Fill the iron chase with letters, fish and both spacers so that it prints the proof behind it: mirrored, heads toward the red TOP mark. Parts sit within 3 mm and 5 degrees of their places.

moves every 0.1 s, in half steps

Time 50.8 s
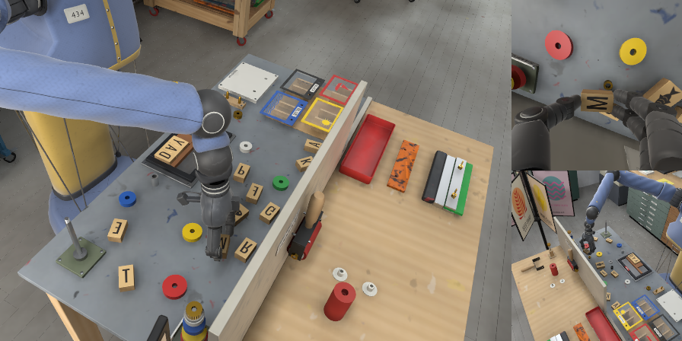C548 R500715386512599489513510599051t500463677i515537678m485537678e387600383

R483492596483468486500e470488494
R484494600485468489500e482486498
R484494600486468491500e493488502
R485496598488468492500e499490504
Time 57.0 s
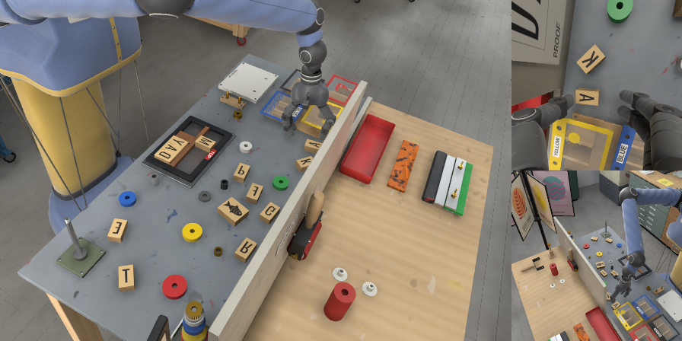C548 R566718492511599489407514533076t500450677i515548679m485548679e463595452

R552524509499498521500
R532520506498498512500
R515514505498498506500
R504506501
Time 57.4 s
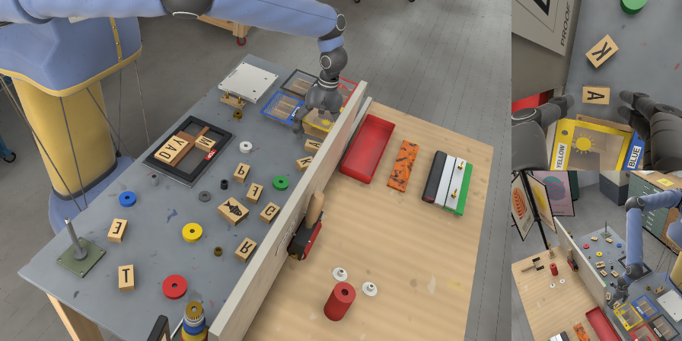C548 R572722493501599489405505531076t500450677i515548679m485548679e472602467

hold
hold
hold
R500512500t500504500i500496500m500496500
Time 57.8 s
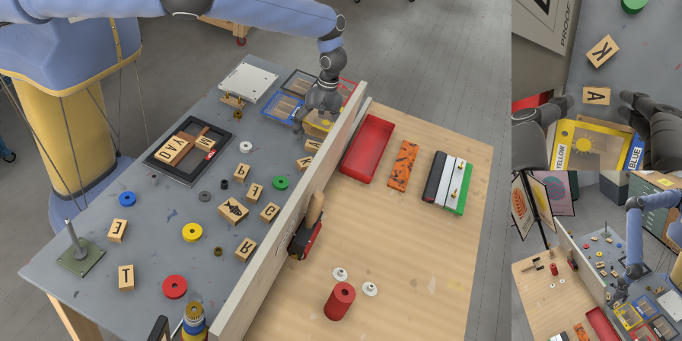C548 R572723493502599489405505531076t500450677i515548679m485548679e472602467

R501524498500502500500t500505500i500495500m500495500
R499530497t500505500
R498526499t500505500i500495500m500495500
R498516499t500505500i500495500m500494500
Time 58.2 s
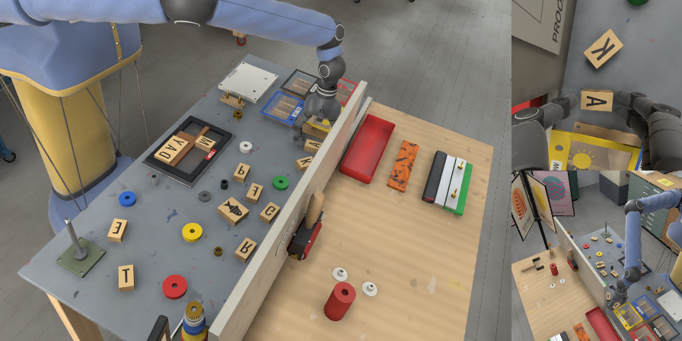C548 R572729492501599489405505532064t500456677i515543679m485543679e473606467

R497508501t500505500i500495500
R497502501t500505500i500494500m500494500
Rt500505500i500494500m500494500
Rt500506500i500494500m500494500
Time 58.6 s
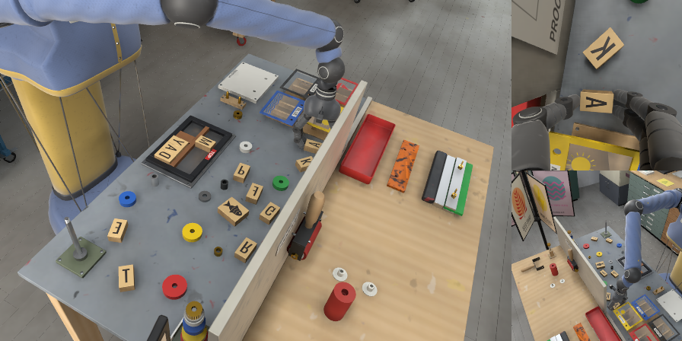C548 R572730492502599489405505532053t500461677i515537679m485537679e473607467

Rt500501499i500499499m500499499
Rt500504499i500497499m500497499
Rt500508498i500494498m500494498
R493498502t500510498i500492498m500492498
R484496505
R463496509i500493499
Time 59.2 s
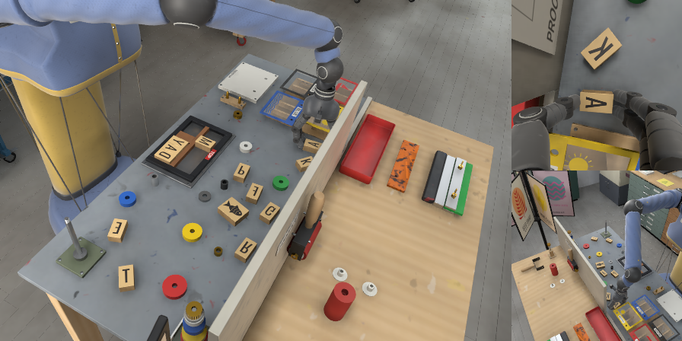C548 R571730492502599489405505532052t500462677i515536678m485536678e473607465

R449496513m500493499
R458494512
R474494508
R490498505
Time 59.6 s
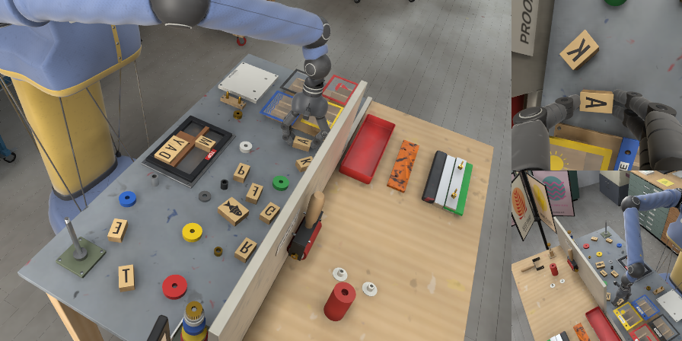C548 R562730494502599489405506532052t500462677i515536678m485536678e469604459

R497502503
hold
hold
hold
Rt500505499i500496499m500496499
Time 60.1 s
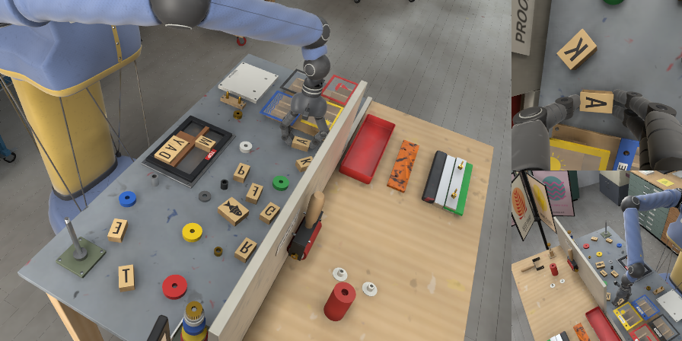C548 R562730495502599489405505532052t500462676i515536678m485536678e470604459

R499494502t500501500i500499500m500499500
R499486502t500498500i500502500m500502500
R499476502t500497500i500503500m500503500
R499456502498502499500t500496500i500504500m500504500
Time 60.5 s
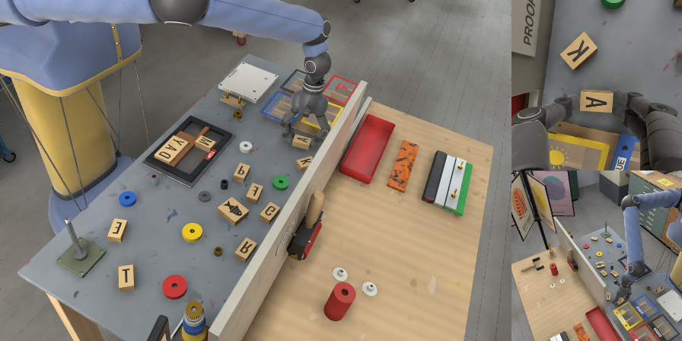C548 R562726494502599489406505532057t500459677i515538678m485538678e469602459

R497440501499508497500t500493500i500508500m500508500
R497430501501518492500t500491500i500510500m500510500
R497430501502528488500m500508500e480468479
R497448501503542484500e480484470
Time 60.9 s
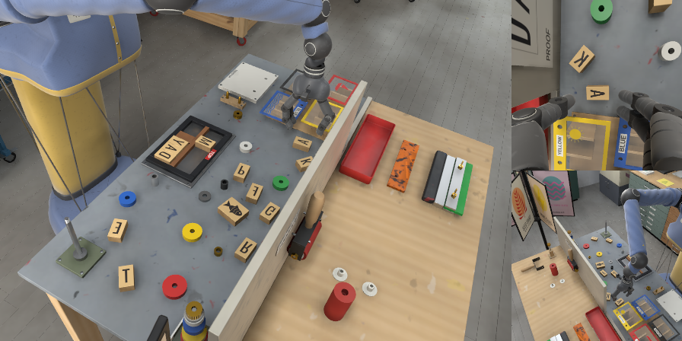C548 R562712495507599488413512548074t500451677i515547678m485548678e465594456

R497466501506554481500t500499500e481502460
R497482501509560478500
R497490501512564477500
R497494503516566478500
